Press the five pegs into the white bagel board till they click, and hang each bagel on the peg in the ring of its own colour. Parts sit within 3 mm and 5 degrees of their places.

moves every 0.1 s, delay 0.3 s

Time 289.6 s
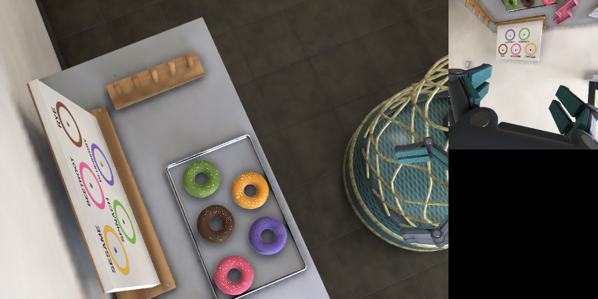C575 R567731291408538499496487401112e580639381

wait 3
R498500500501500500500
R497501500502499499500
R496501500503499498500
R495502500504498498500
R494502499505498499500
R493502499506498498500
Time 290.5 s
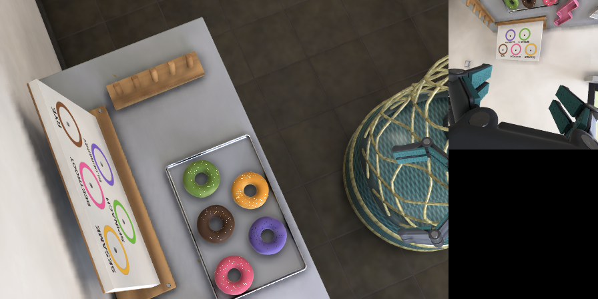C575 R566731291408539499497489401112e580639381

R492502499506497497500
R491503500507497497500
R490503501508497497500
R489503500508496497500
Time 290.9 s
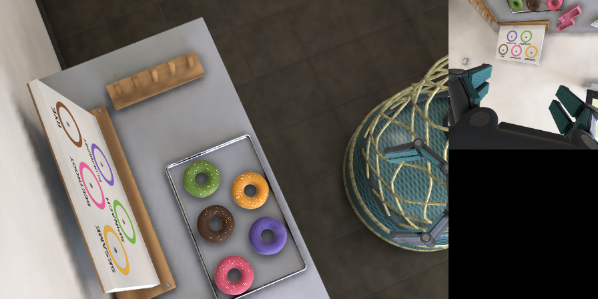C575 R563732291409542500499497400112e578640383

R488504500509495497500
R486505500510495496500
R485505500510494496500
R484505501511494496500e493503509
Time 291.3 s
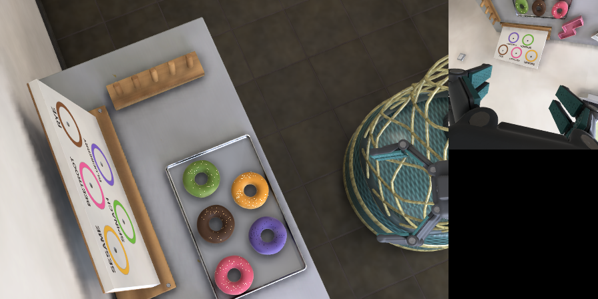C575 R559734291411546500505509401112e575641385

R484505501511493495500e493503509
R483506501511492495500
R482506501512492495500
R480507502512491495500
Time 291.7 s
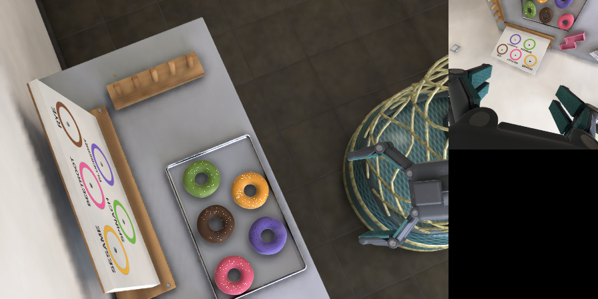C575 R552736291414551500514525404112e571643388

R480508502512490495500
R479508503513490495500
R478508503513489495500e490506511
R477509503513489495500e490506512
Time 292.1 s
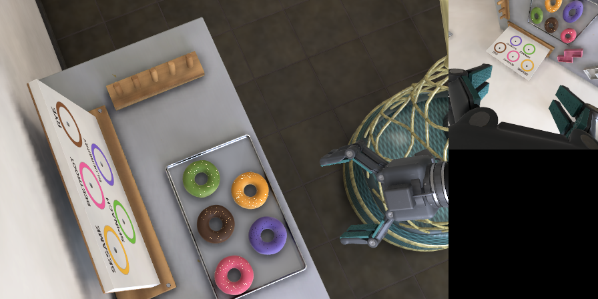C575 R544739292418558500529540413112e567645393

R477509504513488495500e489508513
R476510504513487494500e488509514
R475510505512486494500e488509515
R475511506512486495500
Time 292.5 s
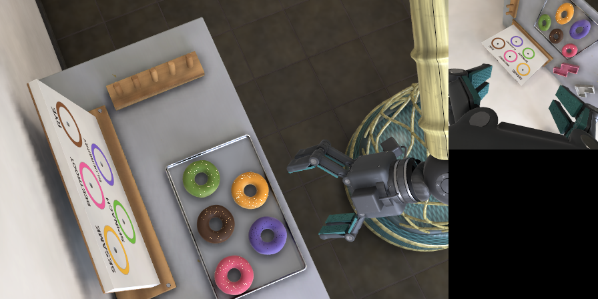C575 R534743294423564499545553428112e562648398

R474512507512485496500
R473512507512485496500
R473512508512484496500
R473513509512484496500e490510515
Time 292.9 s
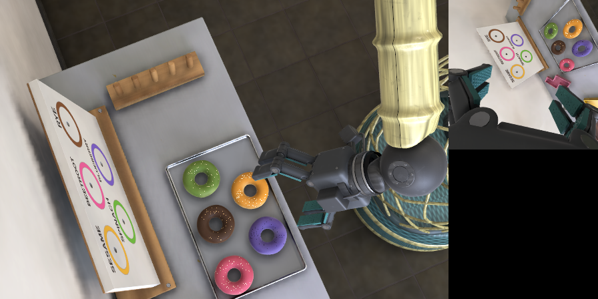C575 R523748296429571497563561451112e557652404

R473514510512483496500e491509515
R472514510511482496500e490511516
R472514511511482497500
R472515513510482498500
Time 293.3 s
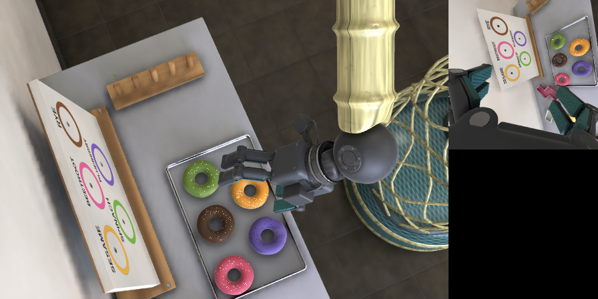C575 R511753300435576494575563479112e551657411

R472515513510482498500
R472516514510482498500e490512516
R473517515510482499500e492511515
R472516516509481500500e492513517
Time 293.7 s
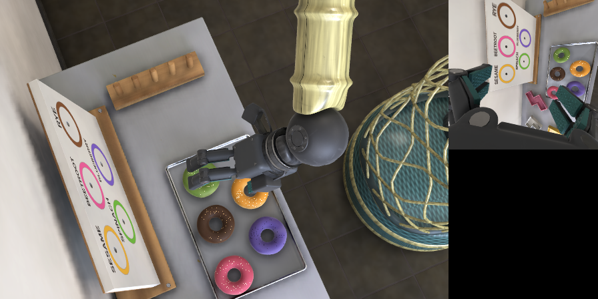C575 R498760305441580490579560510112e547663418

R473517517509481500500e492514518
R473517518508482500500e492513517
R474518518508482500500e492513517
R475518518508482501500e493514517
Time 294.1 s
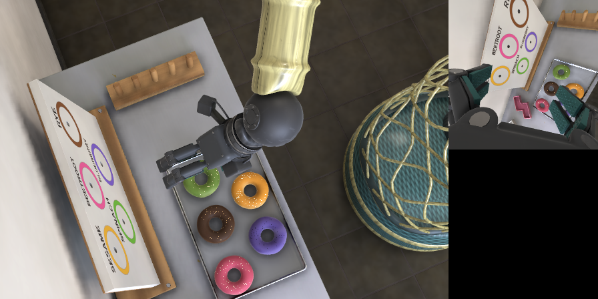C575 R486767312445583487573555541112e543668425

R475518520508482502500e494514516
R475518521508482502500e494513517
R476518521507482502500e494513516
R477519522507482503500e495513516
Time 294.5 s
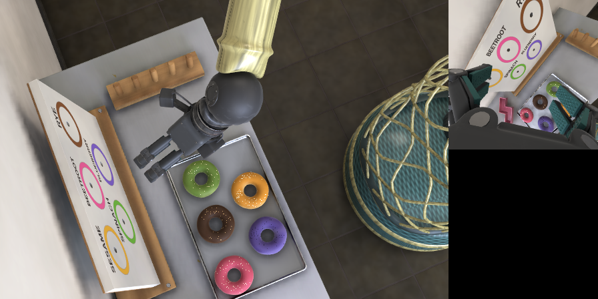C575 R475775320449584483558548565112e539674432

R478518522507483503500e496513516
R479517522507484503500e496513515
R480518523506484504500e496513515
R481518522506484504500e497512514
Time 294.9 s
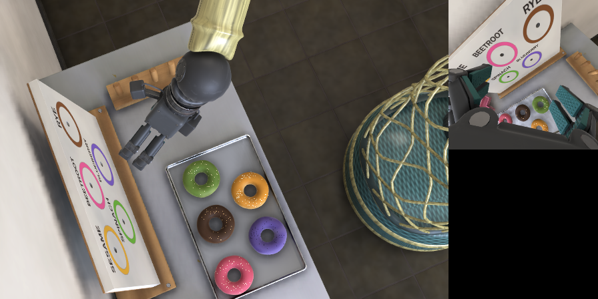C575 R465783329451585479536542583112e537680439

R481517523506485504500e497512514
R483517522506486504500e497512513
R485517522506486504500e498511512
R485516522506487504500
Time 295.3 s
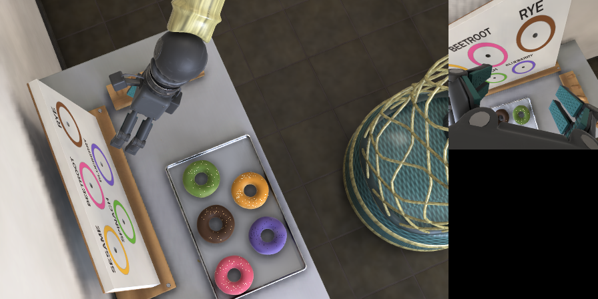C575 R456791339452585476513534593112e535686445

R486515521506487504500
R487515521505488504500
R488515521505489504500
R489514520505489504500e500507509
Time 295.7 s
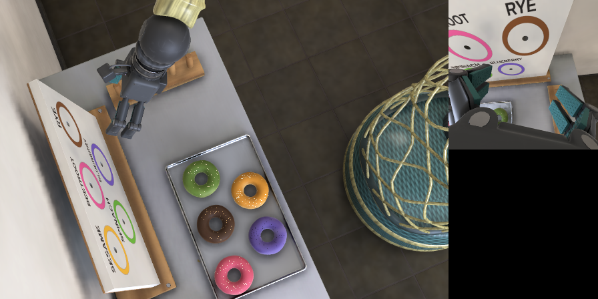C575 R449798349453584474492525596112e534691451

R490513519505490504500e500506508
R491512517504491504500e500506508
R492511517504491504500
R492510516504492504500
